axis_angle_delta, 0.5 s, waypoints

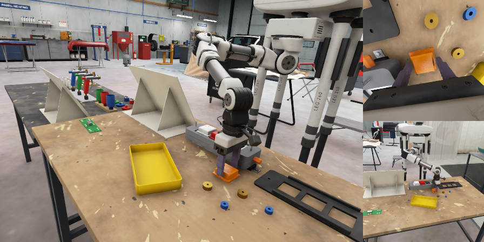R 713 122 35, 0 0 -100, 100 3 0, 64. Base. Camera 1220 461 407, -62 -70 -36, -76 65 6

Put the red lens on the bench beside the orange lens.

position: -2.6 -2.8 8.6; rotation: 0.59 0.80 -0.03 0.1; gripper: 6.7
